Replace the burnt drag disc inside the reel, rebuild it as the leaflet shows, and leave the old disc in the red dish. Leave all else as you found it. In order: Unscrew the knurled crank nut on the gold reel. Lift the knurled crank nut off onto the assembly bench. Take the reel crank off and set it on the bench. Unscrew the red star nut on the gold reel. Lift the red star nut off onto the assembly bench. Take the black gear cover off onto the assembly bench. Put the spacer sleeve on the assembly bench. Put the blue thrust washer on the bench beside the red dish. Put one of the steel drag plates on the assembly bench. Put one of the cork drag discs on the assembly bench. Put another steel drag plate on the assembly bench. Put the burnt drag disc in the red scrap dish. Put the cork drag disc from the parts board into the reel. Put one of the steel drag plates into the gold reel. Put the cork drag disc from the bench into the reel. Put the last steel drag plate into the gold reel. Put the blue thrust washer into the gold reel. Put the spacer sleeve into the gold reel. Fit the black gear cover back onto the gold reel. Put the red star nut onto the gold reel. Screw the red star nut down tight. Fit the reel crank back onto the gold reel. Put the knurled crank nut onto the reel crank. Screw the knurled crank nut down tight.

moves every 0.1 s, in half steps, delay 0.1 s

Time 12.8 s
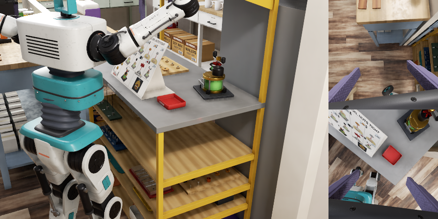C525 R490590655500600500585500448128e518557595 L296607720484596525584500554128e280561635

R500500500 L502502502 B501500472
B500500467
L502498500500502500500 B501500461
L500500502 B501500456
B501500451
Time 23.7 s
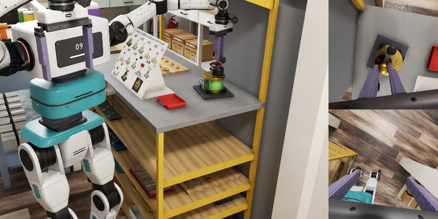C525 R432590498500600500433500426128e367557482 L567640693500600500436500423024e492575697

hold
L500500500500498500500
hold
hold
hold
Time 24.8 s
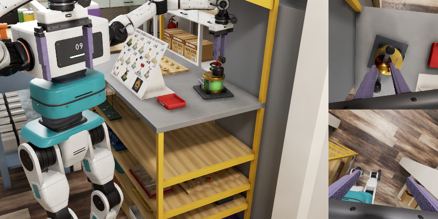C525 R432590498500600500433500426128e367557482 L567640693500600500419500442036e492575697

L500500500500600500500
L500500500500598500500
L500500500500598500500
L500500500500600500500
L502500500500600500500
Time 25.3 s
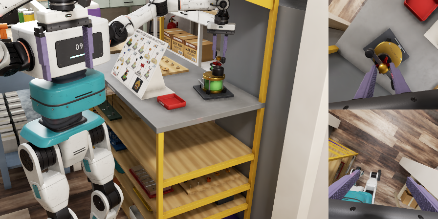C525 R432590498500600500433500426128e367557482 L567640693500600500409500542036e492578697

L500500500500600500500
L500500500500598500500e498512504
L500500500500598500500
L500502500500600500500
L500500500500600500500
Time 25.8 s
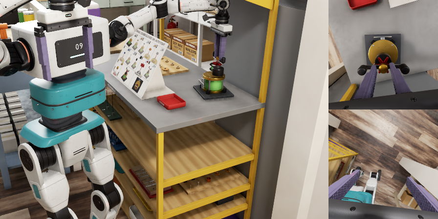C525 R432590498500600500433500426128e367557482 L567640693500600500473500596036e493580698

L500498500500598500500
L500500500500598500500
L500502500500600500500
L502500500500600500500
L500500500500598500500
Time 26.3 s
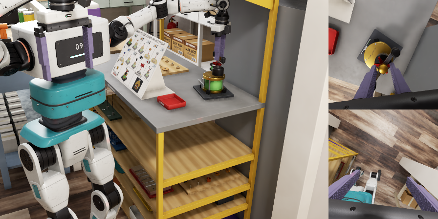C525 R432590498500600500433500426128e367557482 L567640693500600500571500571036e492580698

L500500500500598500500
L500500500500600500500
L500500500500600502500e502514500
L500500500500592502500
L500500500500556500500
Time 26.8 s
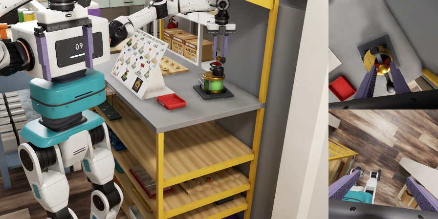C525 R432590498500600500433500426128e367557482 L567640693500600500600500492036e493582698

L498500500500518500500
hold
L500500500500500500464
hold
hold
hold
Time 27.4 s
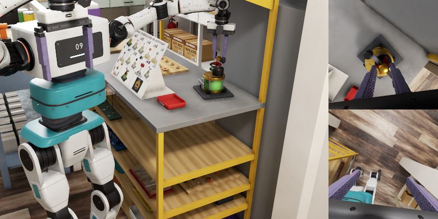C525 R432590498500600500433500426128e367557482 L567640693500600500594500467036e492582698

hold
hold
L500500500500492500500
L500500500500454500500
L500500500500412500500
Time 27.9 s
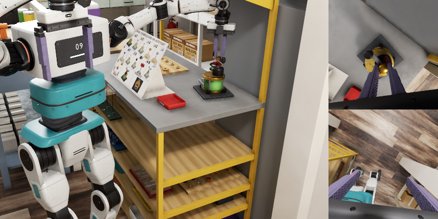C525 R432590498500600500433500426128e367557482 L567640693500600500595500470024e492582698

L500500500500394500500
L500500500500392500500
L500500500500392500500
L500500500500392500500
L500500500500392500500e502502500
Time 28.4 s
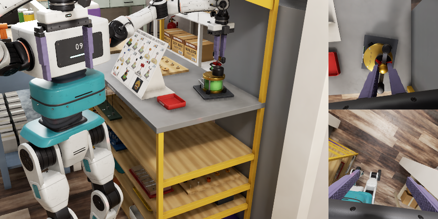C525 R432590498500600500433500426128e367557482 L567640693500600500573500568024e492580698

L500500500500392500500
L500500500500392500500
L500500500500392500500
L500500500500390500500
L500500500500390500500
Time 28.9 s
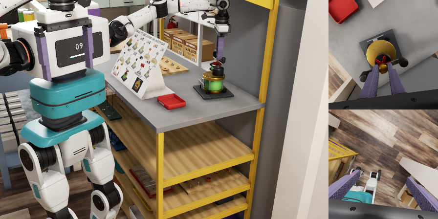C525 R432590498500600500433500426128e367557482 L567640693500600500488500599024e492579698

L500500500500392500500
L500500500500392500500e504498498
L500500500500392500500
L500500500500392500500
L500500500500392500500
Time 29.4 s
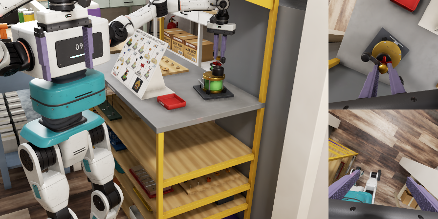C525 R432590498500600500433500426128e367557482 L567640693500600500404500529024e492577697

L500500500500392500500e504496498
L500500500500392500500
L500500500500392500500
L500500500500390500500
L502500500500398500515e502496498
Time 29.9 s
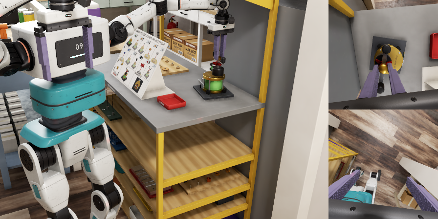C525 R432590498500600500433500426128e367557482 L567640693500600500420500440024e492575697

L502500500500438500512
L502500500500480500500
hold
hold
hold
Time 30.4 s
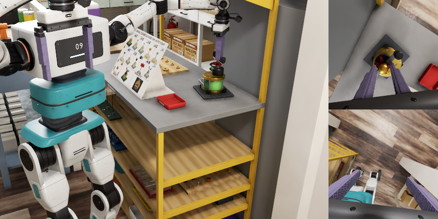C525 R432590498500600500433500426128e367557481 L567640693500600500458500409036e492575697

hold
hold
L500500498500542500500
L500500498500586500500
L500500500500598500500
L500500502500598500500
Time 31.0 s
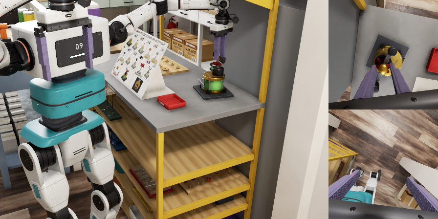C525 R432590498500600500433500426128e367557481 L567640693500600500424500434036e492575697

L498500500500600500500
L498500500500600500500
L500500500500598500500
L500500500500598500500e502512502
L500500500500600500500
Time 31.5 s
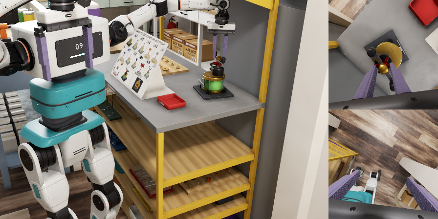C525 R432590498500600500433500426128e367557481 L567640693500600500403500524036e492577697

L500502500500600500500
L500500500500598500500
L500500500500598500500
L500500500500600500500
L500500500500600500500
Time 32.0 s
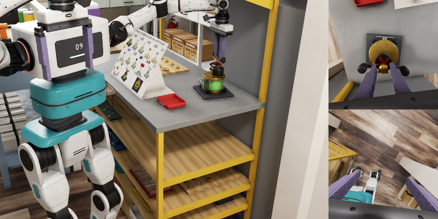C525 R432590498500600500433500426128e367557482 L567640693500600500473500596036e492579698

L500500500500600500500
L500500500500598500500
L500500500500598500500e502510502
L500500500500600500500
L500500500500600500500
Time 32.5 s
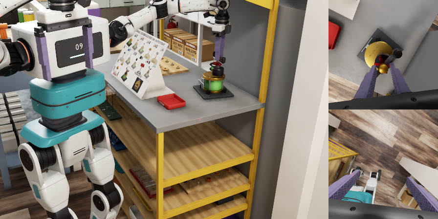C525 R432590498500600500433500426128e367557482 L567640693500600500556500583036e492580698

L500500502500598500500
L500500500500598500500
L500500500500600500500
L500500500500600502500
L500500500500592502500
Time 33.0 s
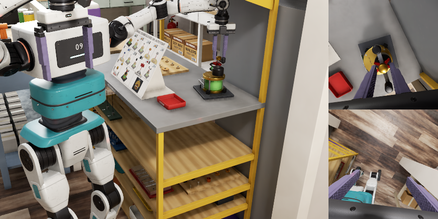C525 R432590498500600500433500426128e367557482 L567640693500600500600500502036e492581698

L500502500500556500500
L500500500500518500500
hold
L500500500500500500464
hold
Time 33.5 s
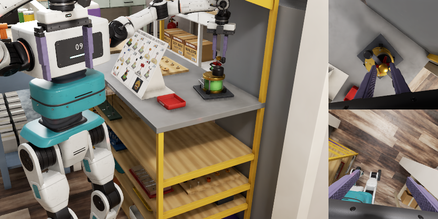C525 R432590498500600500433500426128e367557482 L567640693500600500595500467036e493582698

hold
hold
hold
hold
L500500500500492500500
L500500500500452500500
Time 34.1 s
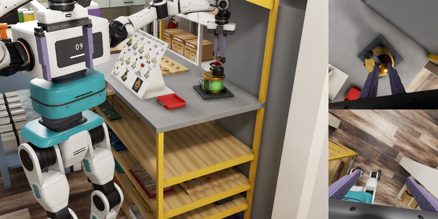C525 R432590498500600500433500426128e367557482 L567640693500600500595500468024e493581698

L500500500500412500500e502502500
L500500500500396500500
L500500500500392500500
L500500500500392500500
L500500500500392500500
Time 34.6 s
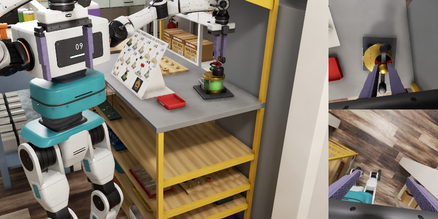C525 R432590498500600500433500426128e367557482 L567640693500600500586500552024e493581698

L500500500500392500500e500500500
L500500500500392500500
L500500500500392500500
L500500500500390500500
L500500500500390500500
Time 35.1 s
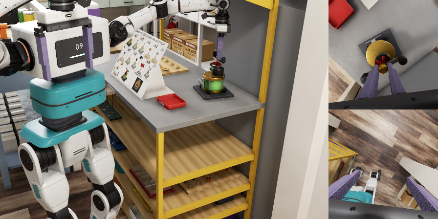C525 R432590498500600500433500426128e367557482 L567640693500600500498500600024e493580698

L500500500500392500500
L500500500500392500500e500500500
L500500500500392500500
L500500498500392500500
L500500498500392500500
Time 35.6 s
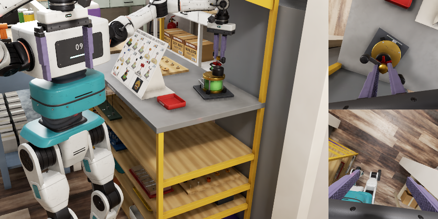C525 R432590498500600500433500426128e367557482 L567640693500600500412500548024e492579698

L500500498500392500500
L500500500500392500500
L500500500500392500500e502500500
L500500498500390500500
L500500498500390500500
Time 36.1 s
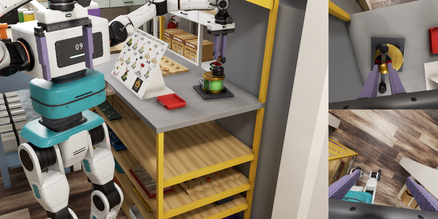C525 R432590498500600500433500426128e367557482 L567640693500600500414500448024e492577697

L500500498500400500515
L500500498500440500512
L500500500500480500500
hold
hold
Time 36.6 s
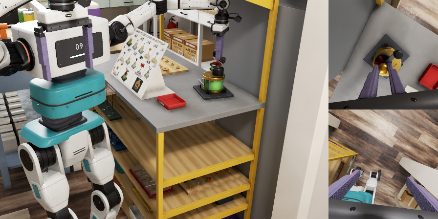C525 R432590498500600500433500426128e367557482 L567640693500600500458500409028e492575697

hold
L500500500
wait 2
L500500500500544500500
L500500500500588500500
L500500500500602502500
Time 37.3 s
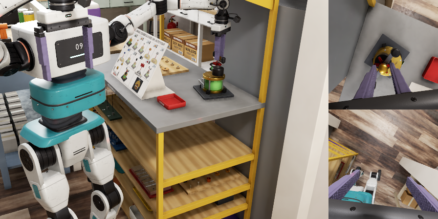C525 R432590498500600500433500426128e367557482 L567640693500600500430500428036e492575697

L500500500500604500500
L500500502500604500500
L500500502500604500500
L500500500500604500500
L500500500500604500500
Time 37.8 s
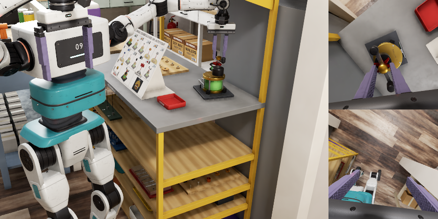C525 R432590498500600500433500426128e367557482 L567640693500600500402500520036e492577697

L500500500500604500500e504512502
L500500500500604500500
L502500500500602500500
L500500500500602500500
L500500500500604500500
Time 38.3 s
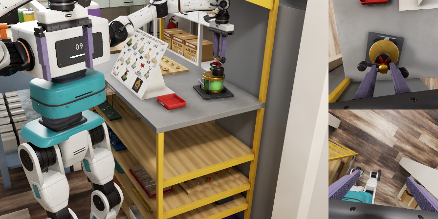C525 R432590498500600500433500426128e367557482 L567640693500600500455500589036e493579698

L500500500500604500500
L500500500500604500500
L500500500500604500500
L500500500500604500500
L500502500500604500500e504512502
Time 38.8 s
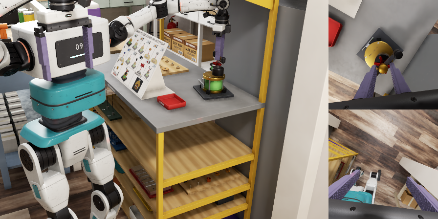C525 R432590498500600500433500426128e367557482 L567640693500600500560500580036e492580698

L500500500500604500500
L500500500500604500500
L500500500500604500500
L500500500500602500500
L500500500500602502500
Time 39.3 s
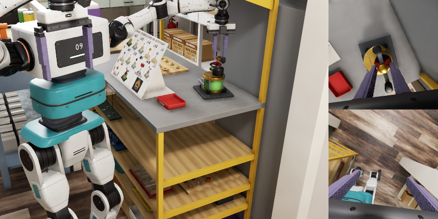C525 R432590498500600500433500426128e367557482 L567640693501600500600499493036e492581699

L500500500500596502500
L500500500500560500500
hold
L500500500500502500500
L500500500500500500464
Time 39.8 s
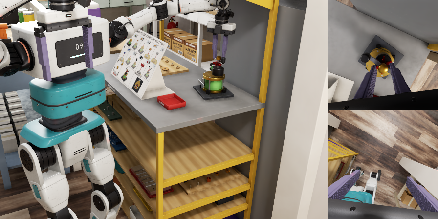C525 R432590498500600500433500426128e367557482 L567640693500600500586500448036e492582698

hold
hold
hold
hold
hold
L500500500500492500500
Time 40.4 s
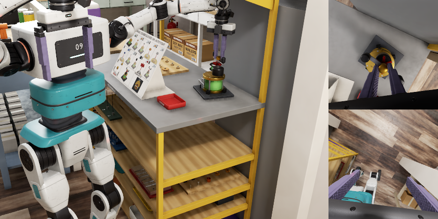C525 R432590498500600500433500426128e367557482 L567640693500600500586500449024e492582698

L500500500500456500500
L500500500500420500500
L500500500500404500500
L500500500500400500500e502504500
L500500500500398500500
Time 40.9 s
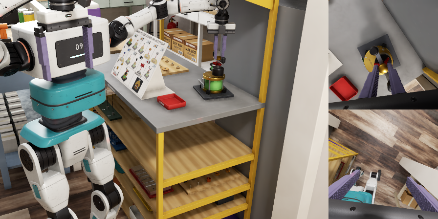C525 R432590498500600500433500426128e367557482 L567640693500600500600500508024e492581698

L500500500500398500500
L500500500500400500500
L500500500500400500500
L500500500500398500500
L500500500500398500500
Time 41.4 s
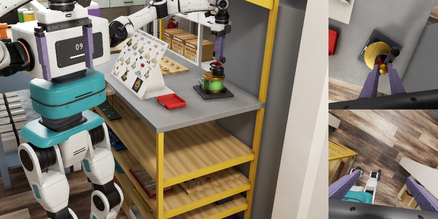C525 R432590498500600500433500426128e367557482 L567640693500600500549500587024e492580698

L500500500500400500500
L500500500500400500500e502502500
L500500500500400500500
L500500500500400500500
L500500500500398500500
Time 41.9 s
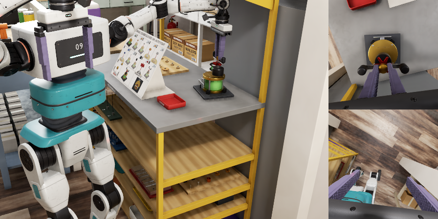C525 R432590498500600500433500426128e367557482 L567640693500600500448500585024e492579698

L500500500500398500500
L500500500500400500500
L500500500500400500500
L500500500500400500500e500498500
L500500500500400500500
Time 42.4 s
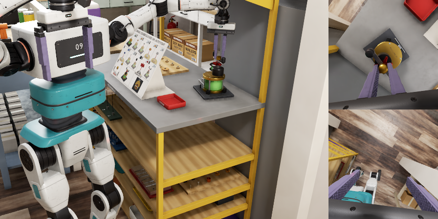C525 R432590498500600500433500426128e367557482 L567640693500600500400500505024e492578697

L500500500500398500500
L500500500500398500500
L500500500500400500500
L500500500500406500500
L500498500500442500500
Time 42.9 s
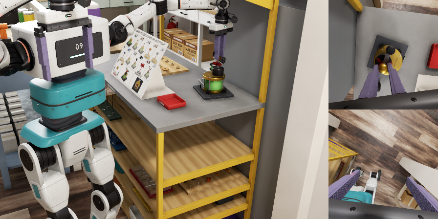C525 R432590498500600500433500426128e367557482 L567640693500600500432500426024e492575697

L500496500
L500496500500498500500e502508502
hold
hold
L500498500
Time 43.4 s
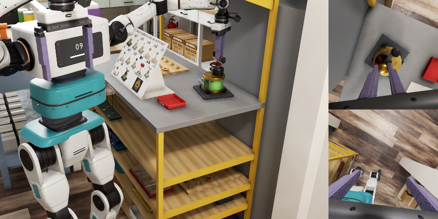C525 R432590498500600500433500426128e367557482 L567639693500600500446500416024e492575697

hold
L500490500
L500480500
L500478500
L496478498500508500500
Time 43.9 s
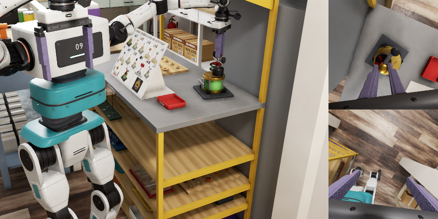C525 R432590498500600500433500426128e367557482 L567636693500600500445500416024e492575697

L480484496500546500500
L464492492500586500500
L454496489500602500500
L448500487500606502500
L442506491500606502500
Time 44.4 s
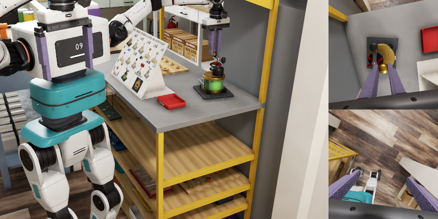C525 R432590498500600500433500426128e367557482 L559633691501600500406501467024e485571700

L440512501500606502500
L448524523498606502500e452508525
L462536544498606502500e462518524
L475542554500606502500e472518518
L483544558500606500500e478518514
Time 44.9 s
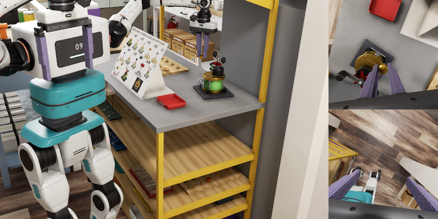C525 R432590498500600500433500426128e367557482 L545641699500600500430500571024e470572708

L485542560500606500500e480520512
L485542558502608500500e482522512
L485544558502608500500
L485544560500606500500
L483542560500606500500
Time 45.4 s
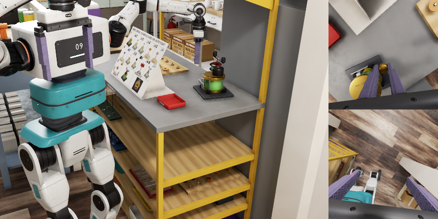C525 R432590498500600500433500426128e367557482 L541653713499600500515500599024e467577710

L483542558500608500500e488524508
L485542558500608500500e492530508
L485542558500606500500e496528506
L485542554500606500500e498524504
L487536550500608500500e500522502
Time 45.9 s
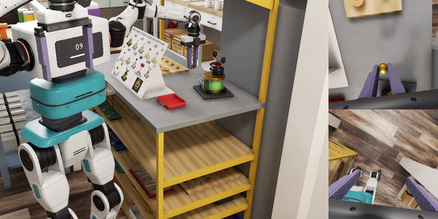C525 R432590498500600500433500426128e367557482 L536666731500600499596500529024e465585713

L492526538502608500500e500520502
L494518524502600500500
L496508512500562500500
hold
hold
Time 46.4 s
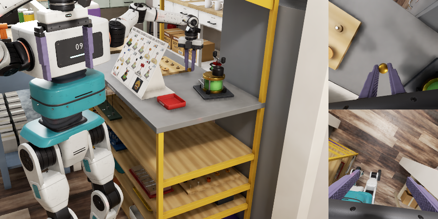C525 R432590498500600500433500426128e367557482 L535670737500600500592500461024e465589713

hold
L500522500
L500544500
L502552500
L502550500502500498500
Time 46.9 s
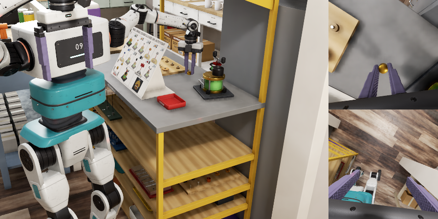C525 R432590498500600500433500426128e367557482 L535678737500600499592500462024e467591713

L500536500
L498522500500500500514
L500510500500500500512
hold
hold
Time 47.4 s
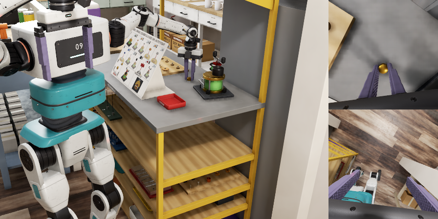C525 R432590498500600500433500426128e367557482 L535684737500600500592500462024e468592713

hold
hold
L500496500
L500478500
L498458500e490492504
